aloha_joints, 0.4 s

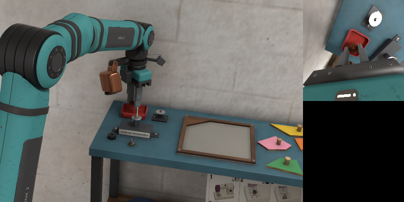R joints 34 13 93 0 73 -149, 660 -402 49, 0 0 -100, -90 -43 0, 28. Camera -778 -137 787, 87 -20 -45, -18 -98 7
[0.590, 0.228, 1.630, -0.001, 1.278, -2.602, 0.26]

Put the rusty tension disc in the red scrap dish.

[0.595, 0.230, 1.637, 0.001, 1.269, -2.607, 0.01]
